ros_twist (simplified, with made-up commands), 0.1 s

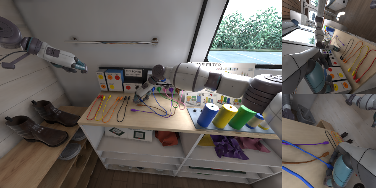R 805 0 1, 23 13 -97, -45 89 1, 14, tips 24 34 134, 26 83 135, 9 54 93. L 756 335 254, 65 -6 -76, 8 100 0, 13, tips 24 -34 133, 26 -82 135, 9 -54 93. Base. Head 0 35. Camera 263 0 454, 81 0 -58, 0 -100 0

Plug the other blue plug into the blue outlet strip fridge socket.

right_twist: {linear: {x: 0.001, y: -0.005, z: -0.005}, angular: {x: -0.10, y: 0.22, z: -0.01}}
right_gripper: {position: 0.014}
right_thumb: {thumb_x: 0.000, thumb_y: 0.000, thumb_z: 0.000}
right_index: {index_x: -0.005, index_y: 0.001, index_z: 0.011}
right_middle: {middle_x: 0.000, middle_y: 0.000, middle_z: 0.000}
left_twist: {linear: {x: 0.000, y: 0.000, z: 0.000}, angular: {x: 0.00, y: 0.00, z: 0.00}}
left_gripper: {position: 0.014}
left_thumb: {thumb_x: 0.000, thumb_y: 0.000, thumb_z: 0.000}
left_index: {index_x: 0.000, index_y: 0.000, index_z: 0.000}
left_middle: {middle_x: 0.000, middle_y: 0.000, middle_z: 0.000}
cmd_vel: {linear: {x: 0.000, y: 0.000}, angular: {z: 0.00}}
head: {pan: 0.00, tilt: 0.00}
